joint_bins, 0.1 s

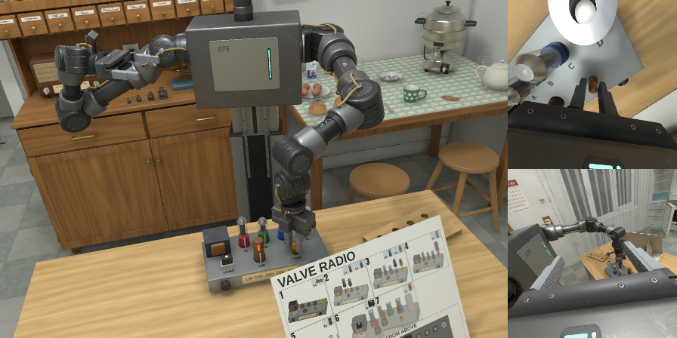R joints 22 58 35 141 -54 40 -71, 335 -255 523, 22 97 -7, 97 -22 -2, 110. L joints 83 14 -104 75 -73 -2 116, 569 134 79, 0 0 -100, 59 81 0, 22. Torso joints 797. Base. Camera 1503 130 912, -85 -8 -53, -5 100 -7

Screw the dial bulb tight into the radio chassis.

128 128 128 128 128 128 128 255 128 128 128 128 128 128 128 51 128 128 128 128
